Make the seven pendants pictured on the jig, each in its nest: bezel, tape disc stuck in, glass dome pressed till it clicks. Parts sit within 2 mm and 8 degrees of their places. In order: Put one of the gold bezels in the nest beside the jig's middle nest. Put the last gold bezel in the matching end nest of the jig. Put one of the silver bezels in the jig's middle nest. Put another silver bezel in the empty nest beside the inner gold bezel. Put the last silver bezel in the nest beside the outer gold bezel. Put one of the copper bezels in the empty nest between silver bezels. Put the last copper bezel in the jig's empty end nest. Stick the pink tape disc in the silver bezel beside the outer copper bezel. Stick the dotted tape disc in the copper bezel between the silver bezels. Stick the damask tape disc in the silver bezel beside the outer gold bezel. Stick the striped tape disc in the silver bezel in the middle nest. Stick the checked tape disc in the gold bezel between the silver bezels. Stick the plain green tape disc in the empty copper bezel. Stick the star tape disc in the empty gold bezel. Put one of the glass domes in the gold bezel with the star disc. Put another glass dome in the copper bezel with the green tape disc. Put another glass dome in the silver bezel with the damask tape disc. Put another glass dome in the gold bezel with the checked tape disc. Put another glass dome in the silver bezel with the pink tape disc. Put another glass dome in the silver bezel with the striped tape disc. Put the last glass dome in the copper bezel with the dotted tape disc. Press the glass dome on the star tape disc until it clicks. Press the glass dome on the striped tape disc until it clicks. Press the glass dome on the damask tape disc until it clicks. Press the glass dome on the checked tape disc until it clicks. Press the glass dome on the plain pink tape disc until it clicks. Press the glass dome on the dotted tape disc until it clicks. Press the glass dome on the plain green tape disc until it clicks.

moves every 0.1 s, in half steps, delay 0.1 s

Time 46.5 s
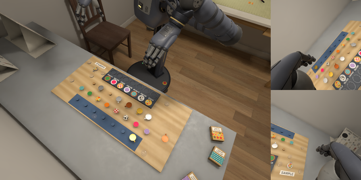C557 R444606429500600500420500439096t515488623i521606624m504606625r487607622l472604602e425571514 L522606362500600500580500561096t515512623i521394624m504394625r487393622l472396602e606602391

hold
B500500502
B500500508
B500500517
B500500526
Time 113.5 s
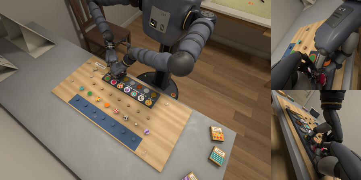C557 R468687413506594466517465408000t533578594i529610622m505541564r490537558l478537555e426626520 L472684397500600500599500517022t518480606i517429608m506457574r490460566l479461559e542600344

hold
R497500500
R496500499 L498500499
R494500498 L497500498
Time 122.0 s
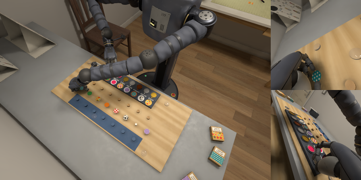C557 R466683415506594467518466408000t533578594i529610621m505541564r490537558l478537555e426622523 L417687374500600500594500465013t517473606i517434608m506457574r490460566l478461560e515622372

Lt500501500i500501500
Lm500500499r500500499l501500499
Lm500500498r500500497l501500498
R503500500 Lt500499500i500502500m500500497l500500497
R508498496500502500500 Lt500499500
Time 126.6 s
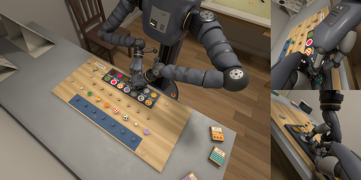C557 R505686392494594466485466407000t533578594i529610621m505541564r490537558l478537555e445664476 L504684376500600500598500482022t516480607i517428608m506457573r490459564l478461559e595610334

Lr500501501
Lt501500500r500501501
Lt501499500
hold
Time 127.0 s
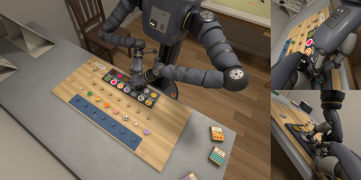C557 R505687392494594466485466407000t533578594i529610621m505541564r490537558l478537555e445664477 L504684376500600500598500482023t517480606i517428608m506457574r491460566l479461559e595610334

hold
Lt500499500
hold
R497500500 L497500500
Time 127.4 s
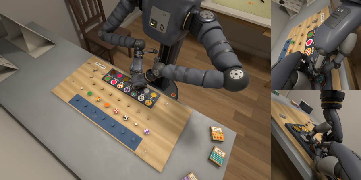C557 R505687392494594466485466407000t533578594i529610621m505541564r490537558l478537555e445664477 L504684376500600500598500482021t517479606i517428608m506457574r491460566l479461559e595610334

R494500501 L494502501
R494500501 L494502501
R496500502 L496500499t499500501
R499502502 L498502499
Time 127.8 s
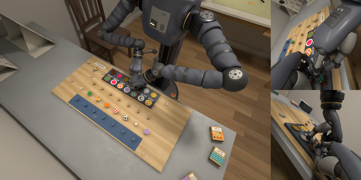C557 R504687392494594466485466407000t533578594i529610621m505541564r490537558l478537555e444663477 L504684376501600500598499482021t517479606i517428608m506457574r491460566l479461559e594610334

L500504500
R500504500 L503506500
R500504500 L501506498t500499500
L500506500
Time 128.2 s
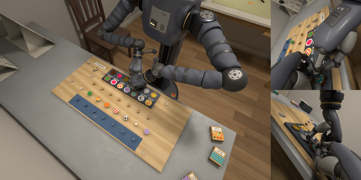C557 R504688392494594466485466407000t533578594i529610621m505541564r490537558l478537555e444663478 L504685376500600500598500482021t516479607i517428608m506457574r491460566l479461559e594611334

hold
hold
Lt500499499
R500500500
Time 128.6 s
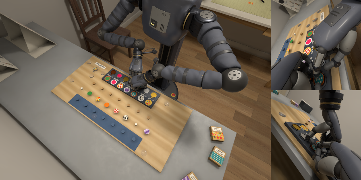C557 R504688392494594466485466407000t533578594i529610621m505541564r490537558l478537555e444664478 L504686376500600500598500482021t516479607i517428608m506457574r491460566l479461559e594611334

R500506500
R500510500 L500498500
R497514500
R496516502
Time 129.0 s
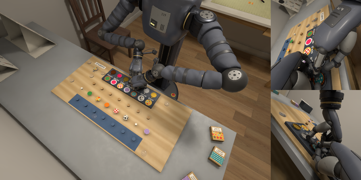C557 R504689392494594465485465408000t533578594i529612621m505541564r490537558l478537555e444664479 L504686376500600500598500482021t516479606i517428608m506457574r491460566l479461559e594611334

R496514502 L500498500
R496512499i499496502
Ri499495502 Lt501500499
Ri499494503 L503498500
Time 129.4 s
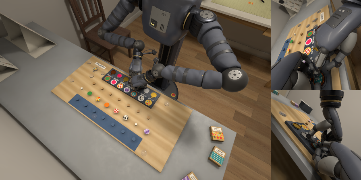C557 R503690392495593464485464408000t533578594i530614619m505541564r490537558l478537555e444664480 L504685376500600500598500482021t516478607i517428608m506457574r491460566l479461559e594611334

R497508498i498493503
Ri498492503
Ri498492503 L501496498
Ri498491503
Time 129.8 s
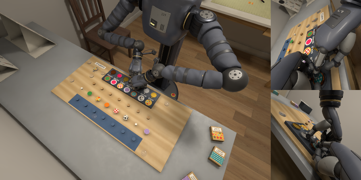C557 R503689392495593464485463408000t533578594i529613620m505541564r490537558l478537555e444664480 L504685376500600500598500482020t516478606i517428608m506457574r491460566l479461559e594611334

Ri498490503 Lt501501500
Ri498490504 L503498500
hold
Ri499491503 Lt500499500
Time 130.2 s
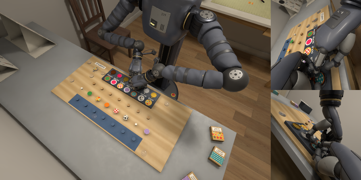C557 R503690392495593464485464408000t533578594i529611621m505541564r490537558l478537555e444664480 L505685375500600500598500482021t517479606i517428608m506457574r491460566l479461559e595611334

R497510500i499491503 L500500500
Ri499491503
Ri499491503 L501500498
Ri499490503
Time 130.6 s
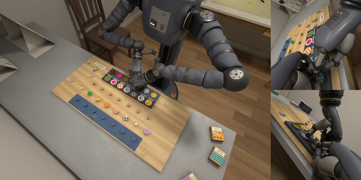C557 R503689392495593464485463408000t533578594i529611621m505541564r490537558l478537555e444664480 L505685376500600500598500482020t517478606i517428608m506457574r491460566l479461559e595611334

hold
L500500500
hold
L501500498
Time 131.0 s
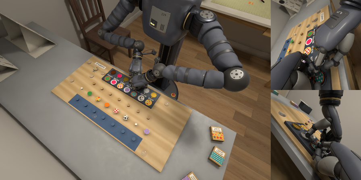C557 R503689392495593464485463408000t533578594i529610621m505541564r490537558l478537555e444664480 L505685376500600500598500482020t517478606i517428608m506457574r491460566l479461559e595611334

hold
L501500498
Ri499490504
hold
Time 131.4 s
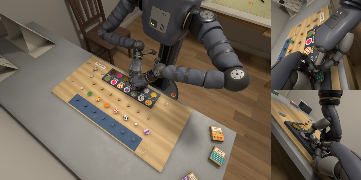C557 R503689392495593464485463408000t533578594i529610621m505541564r490537558l478537555e444664480 L505685375500600500598500482020t517478606i517428608m506457574r491460566l479461559e596611334

hold
hold
R498502499 L500494500
R501494498i498490503 L500486500
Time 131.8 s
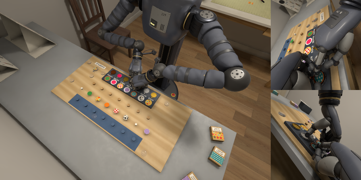C557 R503689392495593464485464408000t533578594i529609622m505541564r490537558l478537555e444664479 L505684375500600500598500482020t517478606i517428608m506457574r491460566l479461559e596610334

R507490501 L500480500
R512492507i499492502 L500476497
R510506510i500493501 L496482486500506500500
R507520511i500496501e502502504 L488492470500512500500
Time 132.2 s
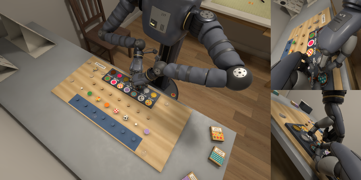C557 R505688393494594465485465408000t533578594i527603624m505541564r490537558l478537555e445665478 L505680374500600500598500480020t517478606i517428608m506457574r491460566l479461559e597608334

R502524507i500497501 L478496444500520500500
R500520503i501498500 L469496420500528500500
R500510497i501498500 L464496407500530500500
R499496492i501497501 L462496406502532501500e477522497
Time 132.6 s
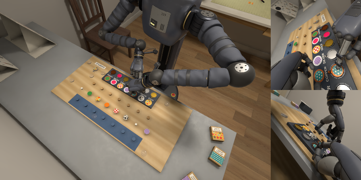C557 R505689393494593464485463408000t533578594i527609621m505541564r490537558l478537555e445665479 L499679359501600499593499463020t517478606i517428608m506457574r491460566l479461559e593603333

R498488486i501496501 L463500405502534501500
R499488482i502498501 L464502400500536500500
R498500486i501500500 L461504401499536502500
R499516494i500504499 L462506406499536502500
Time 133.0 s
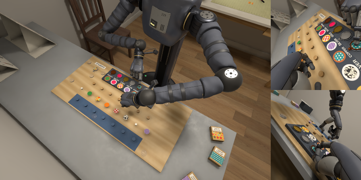C557 R505688390494594466485465407000t533578594i529606623m505541564r490537558l478537555e445664475 L491679338500600500581500441020t517478606i517428608m506457574r491460566l479461559e584611333

R499522502 L470508425499528502500
R499520504i500503499 L481508449499518502500
R502512501 L492510471499510502500e468504502
R504500498i499497501 L497512488
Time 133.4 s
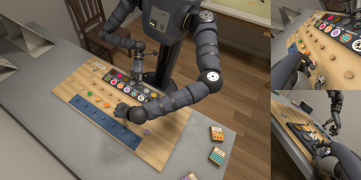C557 R505690391494593465485464408000t533578594i529614620m505541564r490537558l478537555e446665477 L486681327499600501570501429020t517478606i517428608m506457574r491460566l479461559e572615334

R507492501i499497502 L499508494498500499500
R510492503i500496502 L500504497
R511490506i500496502
R506486505
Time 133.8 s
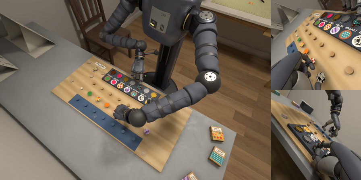C557 R507688391494594466485465407000t533578594i528610622m505541564r490537558l478537555e447666475 L486682326500600500570500429020t517478606i517428608m506457574r491460566l479461559e571615334

R500480503i500499500e493490489
R496474502i500501499
R494478501
hold
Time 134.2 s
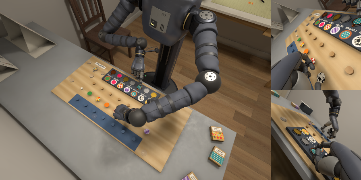C557 R507684392494594466485466407000t533578594i528609621m505541564r490537558l478537555e446664474 L486682326500600500570500429020t517478606i517428608m506457574r491460566l479461559e571615334

R499498502
hold
Li500501500
L500508500t499498500i500502499
L500520500t500496499i501504498m500500498r499500498l500500498
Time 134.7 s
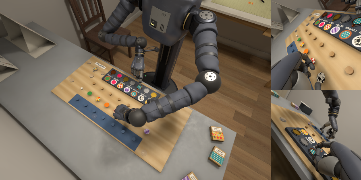C557 R507683392494594466485466407000t533578594i528610621m505541564r490537558l478537555e446664474 L486683326500600500570500429019t517477606i517429608m506457574r491460566l479461559e571616334

L500526503t500499500i500501500m499500500r499500500l499500500
L499522502m500500501r500500501l500500501
L500514500m500500501
hold
